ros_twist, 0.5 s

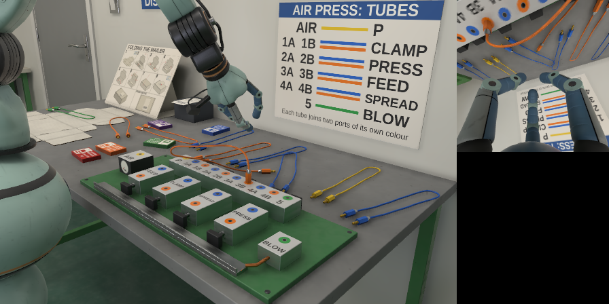R 388 -320 165, 59 -15 -80, 74 50 45, 27, tips 0 -21 147, 19 11 147, -19 11 147. Base. Camera -382 -778 406, 78 52 -34, 55 -83 0

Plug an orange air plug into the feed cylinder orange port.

twist: {linear: {x: 0.050, y: 0.017, z: -0.007}, angular: {x: -0.41, y: 0.30, z: 0.47}}
gripper: {position: 0.027}
thumb: {thumb_x: 0.000, thumb_y: 0.000, thumb_z: 0.000}
index: {index_x: 0.000, index_y: 0.000, index_z: 0.000}
middle: {middle_x: 0.000, middle_y: 0.000, middle_z: 0.000}
cmd_vel: {linear: {x: 0.000, y: 0.000}, angular: {z: 0.000}}
